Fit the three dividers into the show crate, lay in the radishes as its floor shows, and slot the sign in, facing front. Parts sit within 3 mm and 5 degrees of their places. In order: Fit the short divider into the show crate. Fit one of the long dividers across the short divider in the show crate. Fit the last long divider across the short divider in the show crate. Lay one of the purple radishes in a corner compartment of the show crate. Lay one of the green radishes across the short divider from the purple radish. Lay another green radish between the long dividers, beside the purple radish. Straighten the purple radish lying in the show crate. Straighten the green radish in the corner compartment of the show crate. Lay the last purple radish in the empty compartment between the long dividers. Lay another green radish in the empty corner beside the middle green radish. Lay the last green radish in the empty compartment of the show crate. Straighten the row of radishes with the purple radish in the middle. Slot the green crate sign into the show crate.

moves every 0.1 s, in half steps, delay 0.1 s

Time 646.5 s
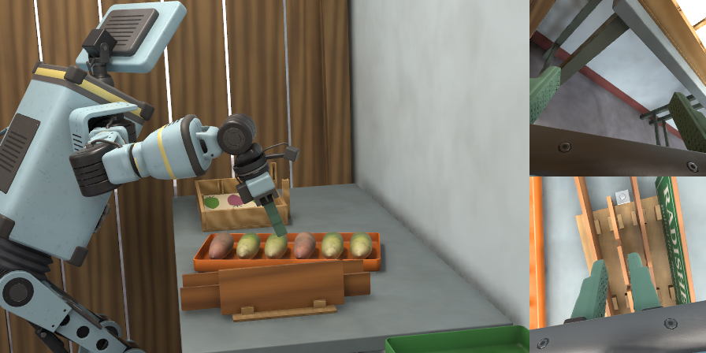C513 R502619634534594504513500401022e410585650 L370654860596526489506444417110e273618807

hold
hold
hold
hold
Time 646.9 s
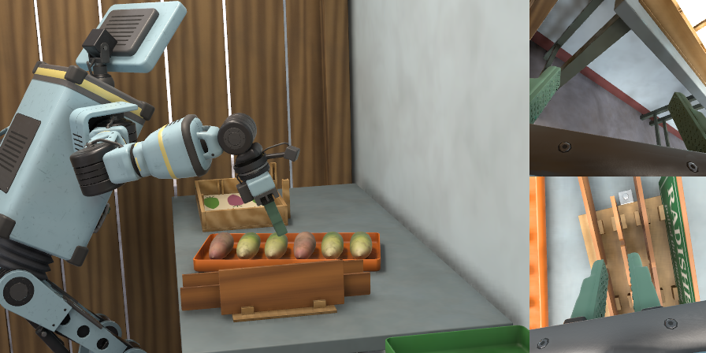C513 R503619634534594505513500401022e410585651 L370654861596526489506444417110e273618808

R496520501
R491544498
R488566495499500502500
R486580495e485522500
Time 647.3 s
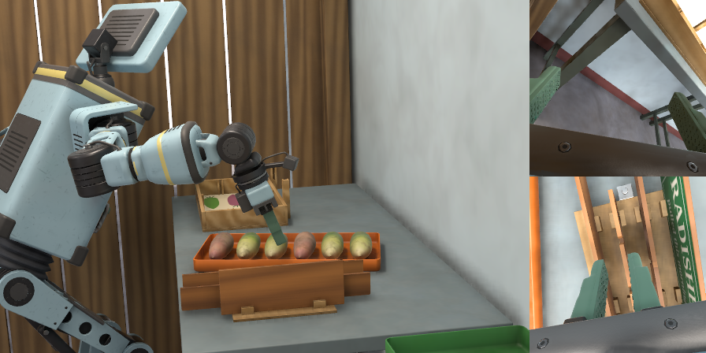C513 R501626634534594504513500401022e408586651 L370654861596526489506444417110e273618808

R487578497501500502500
R491566498
R496550499
R498536501
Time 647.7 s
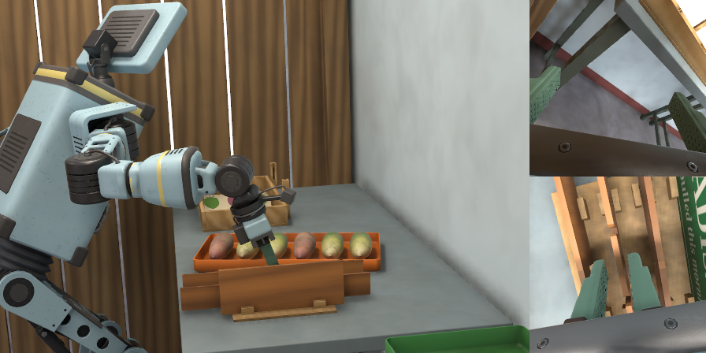C513 R499642634533594504513500401022e406590651 L370654861596526489506444417110e273618808

R500520500
hold
hold
R500498500500500500478
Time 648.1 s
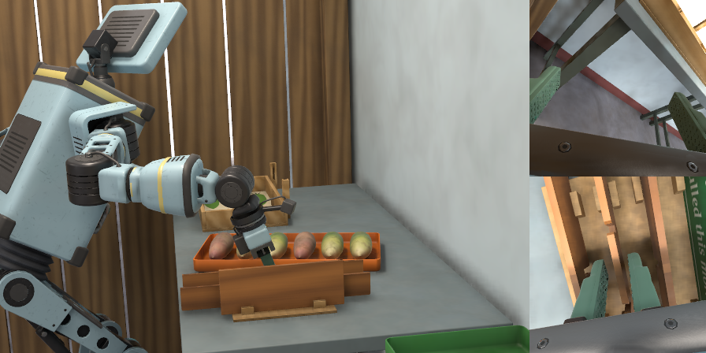C513 R499645634533594504513500401022e406590651 L370654861596526489506444417110e273618808

hold
hold
hold
hold
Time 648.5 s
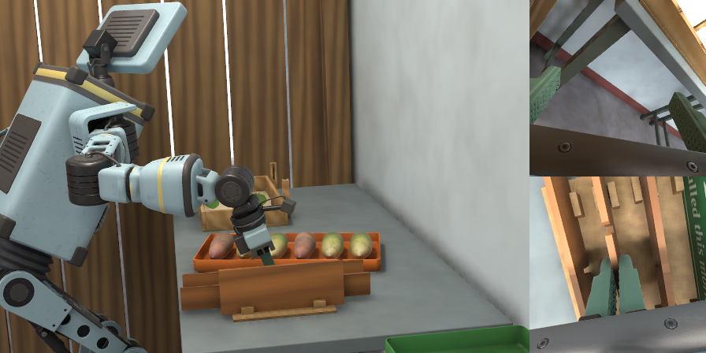C513 R499645633533594504513499401005e406590651 L370654861596526489506444417110e273618808

hold
R500474500e500498500
R499448504e502494499
R498440525e496486499
R499442550e496486499
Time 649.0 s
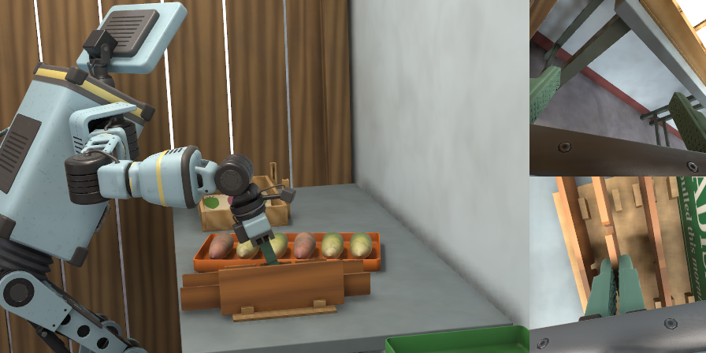C513 R499638634533594504513500401005e405590651 L370654861596526489506444417110e273618808

R498450581498500501500e494488500
R495462609499500502500e494488500
R495472621e502488499
R496480625e510490499
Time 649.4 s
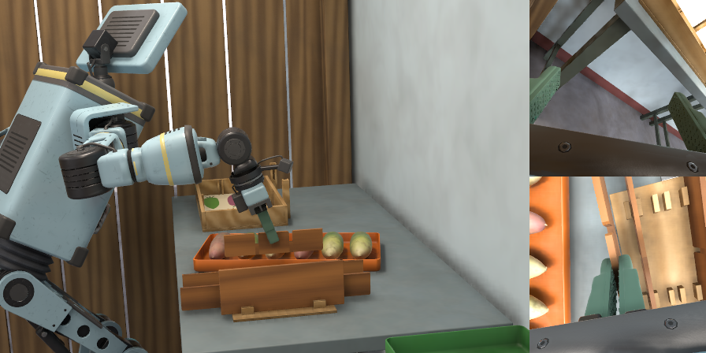C513 R499628654532595503513498401005e404587651 L370654861596526489506444417110e273618808

R496486625e521492501
R494488626e529494501
R492488626501500502500e546498502
R491486624
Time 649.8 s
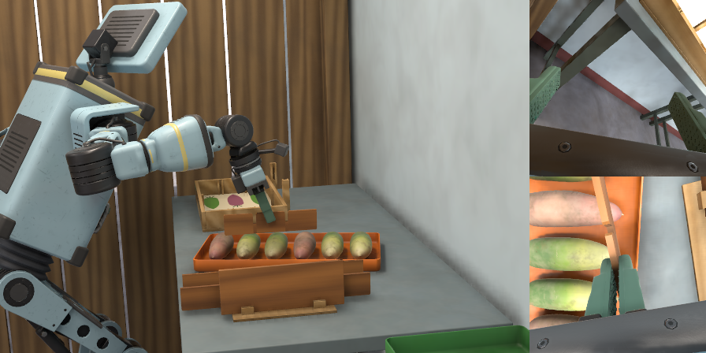C513 R498624682532595503513498401005e407585651 L370654861596526489506444417110e273618808

R489488623
R487486623e578494515
R487486623501500502500e595500523
R486486621e601498529
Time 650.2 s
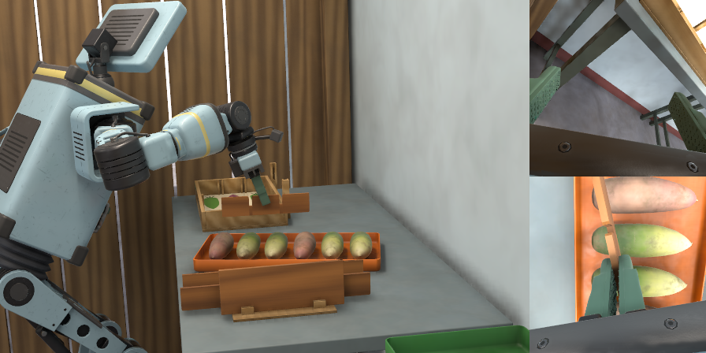C513 R495621710532595502513498401005e422583653 L370654861596526489506444417110e273618808

R482488622e608496542
R481488623
R480486621501500502500
R478486622
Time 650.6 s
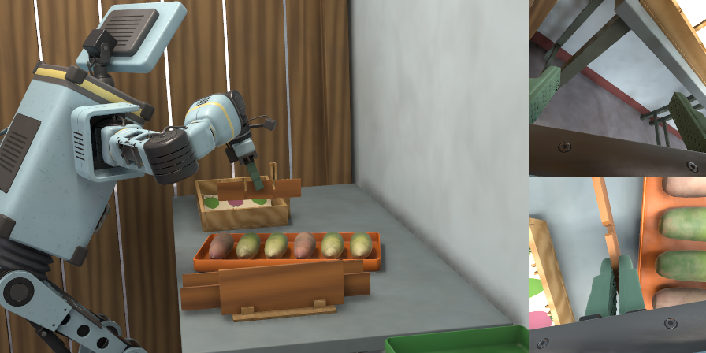C513 R491619737531595502513498401005e446583662 L370654861596526489506444417110e273618808

R476488622e613492601
R474488623e602484614
R474486621
R472488621
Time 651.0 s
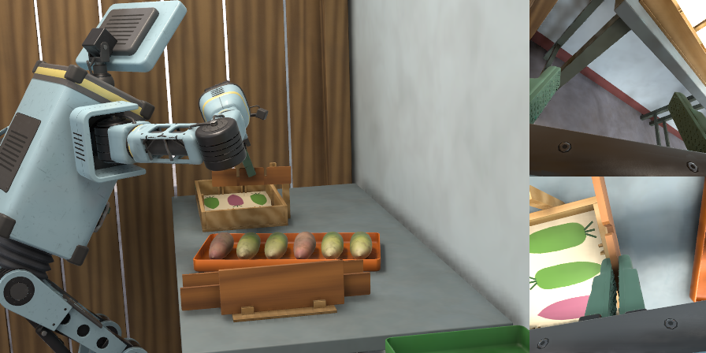C513 R486616764531595502513498401005e471581684 L370654861596526489506444417110e273617808

R470490624501498502500e559472631 Le498500501
R468494624e540450628 Le498500501
R467502620e525454628
R468516616502500501500e516480624
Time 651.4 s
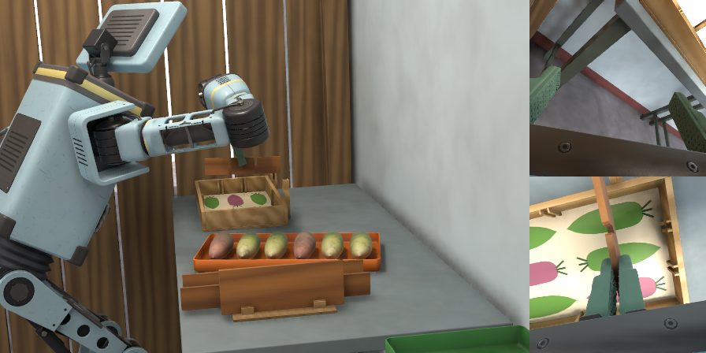C513 R480614792530595502513498401005e485574713 L370654861596526489506444417110e273618808

R472538600e509506607
R478556580e505518583
R485558547e502526549 Le502502499
R494546518
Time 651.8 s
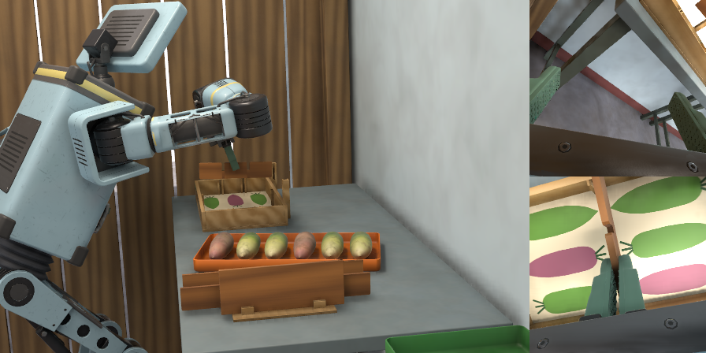C513 R474624812530595502513498401005e488573737 L370654861596526489506444417110e273618808

R499526502
hold
hold
hold
R502506506
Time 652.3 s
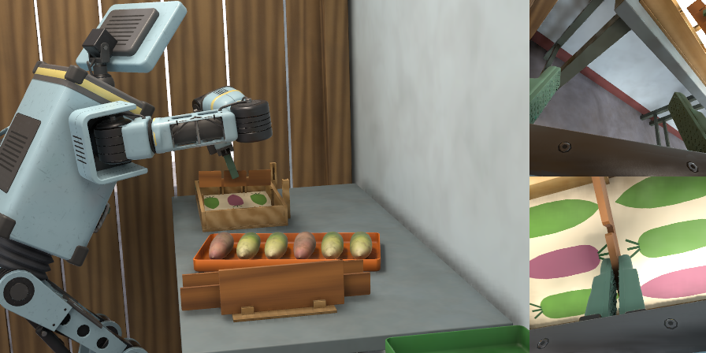C513 R473628813530595503513499401005e488577740 L370654861596526489506444417110e273618808

R503514512
R502516508
R501512502
R500512500
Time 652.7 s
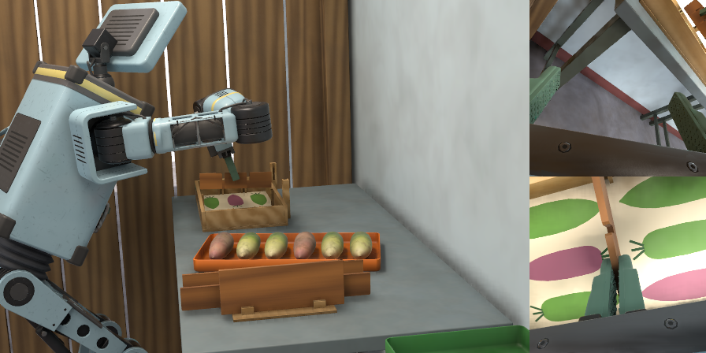C513 R474630814530595503513499401005e488578741 L370654861596526489506444417110e273618808

R500512500
R504510501
R509506502499500498500
R507508502499500496500
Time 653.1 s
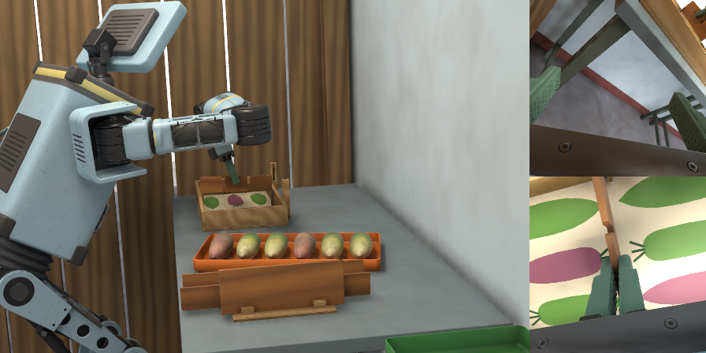C513 R474633814530595503513499401005e488580741 L370654861596526489506444417110e273618808

R500512500500498494500
R500520500502498493500
R498530501
R498536501
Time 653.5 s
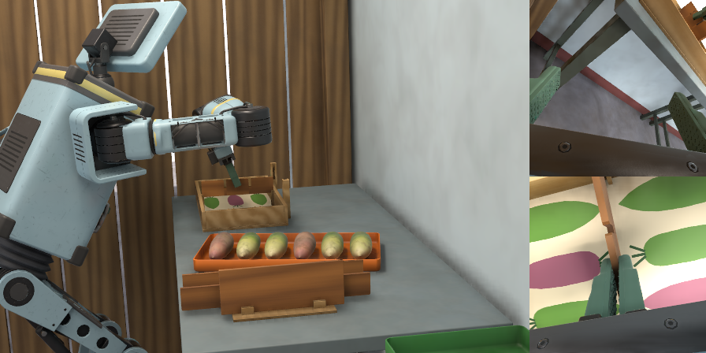C513 R475636814534594503513498401005e488581742 L370654861596526489506444417110e273618808

R498538501500500500500
R501532502
R501524502
R499512502
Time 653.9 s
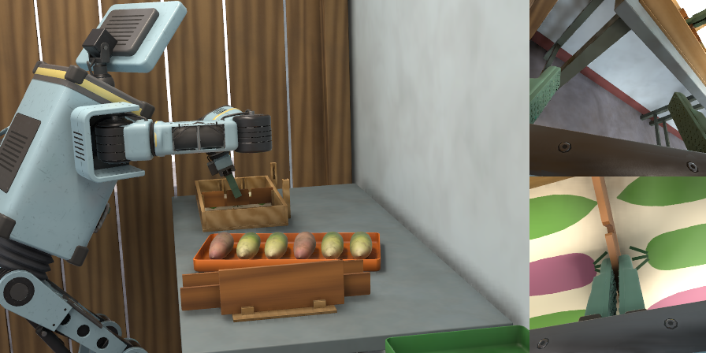C513 R475644814534594503513498401005e488585742 L370654861596526489506444417110e273618808

R498504501
hold
hold
R498502501500500500511
hold
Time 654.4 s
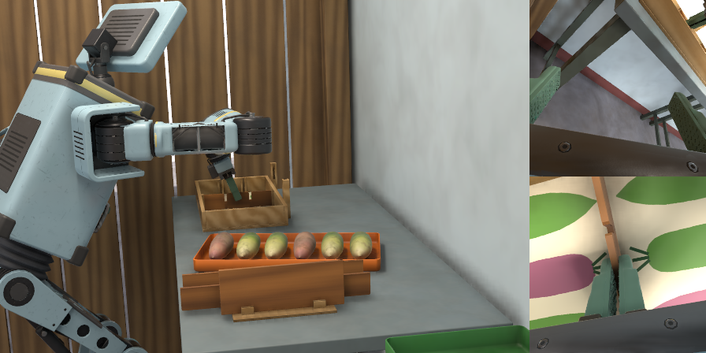C513 R475645814534594503513499401005e488586742 L370654861596526489506444417110e273618808

hold
hold
R502484499
R502460499e499472502
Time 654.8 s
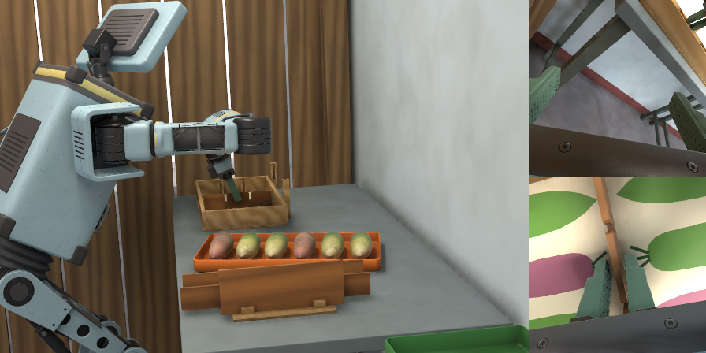C513 R474645814534594503513499401016e488586742 L370654861596526489506444417110e273618808

R504444491
R509442471
R520452441
R530466409503500503500
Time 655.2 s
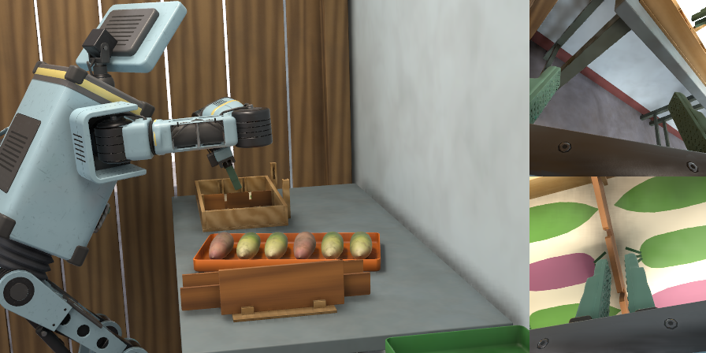C513 R475635812534594503513499401016e488580738 L370654861596526489506444417110e273618808

R535480388503500505506e484492361
R535488379503500505500
R533494382503500503500
R531498380503500503500
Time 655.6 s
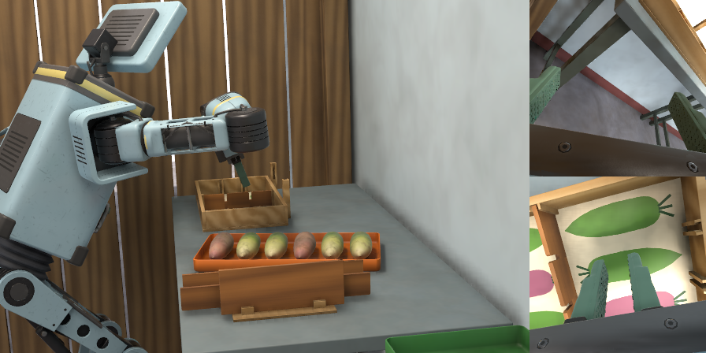C513 R483629789532595506513502401022e485579710 L370654861596526489506444417110e273618808

R530500378501500504500
R530500376497500503500
R527500375492500500500
R522500372488502501500
